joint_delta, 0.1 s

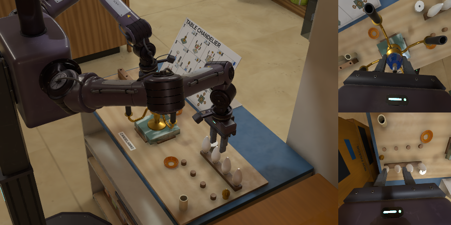R joints 121 54 -135 92 -70 17 -57, 505 -367 1009, 0 0 -100, -1 100 0, 43. L joints 108 15 -115 103 -60 2 -32, 473 -1 993, 19 -10 -98, -49 -87 0, 42. Torso joints 791. Base. Camera -199 -1228 2022, 40 67 -62, 86 -50 1

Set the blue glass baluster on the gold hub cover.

R500500500501500500500500 L499500499501501498500518 B500500500
